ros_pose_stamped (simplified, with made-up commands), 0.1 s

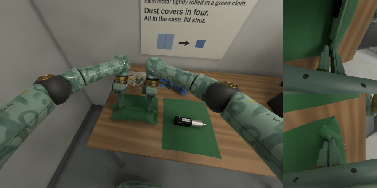R 476 -21 54, -54 6 -84, -83 8 55, 2. L 492 131 54, -56 5 -83, -83 7 56, 6. Base. Head 3 49. Camera 165 4 520, 66 3 -75, 5 -100 0
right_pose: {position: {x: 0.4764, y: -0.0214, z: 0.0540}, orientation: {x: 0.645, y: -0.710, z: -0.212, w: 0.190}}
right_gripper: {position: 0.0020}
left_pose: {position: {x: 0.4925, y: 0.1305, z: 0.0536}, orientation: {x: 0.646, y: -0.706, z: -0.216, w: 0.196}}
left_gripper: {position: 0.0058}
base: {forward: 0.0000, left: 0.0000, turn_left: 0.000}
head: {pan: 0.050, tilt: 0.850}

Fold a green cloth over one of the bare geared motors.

right_pose: {position: {x: 0.4799, y: -0.0211, z: 0.0485}, orientation: {x: 0.645, y: -0.710, z: -0.209, w: 0.191}}
right_gripper: {position: 0.0030}
left_pose: {position: {x: 0.4950, y: 0.1317, z: 0.0460}, orientation: {x: 0.646, y: -0.706, z: -0.216, w: 0.194}}
left_gripper: {position: 0.0047}
base: {forward: -0.0001, left: 0.0002, turn_left: 0.000}
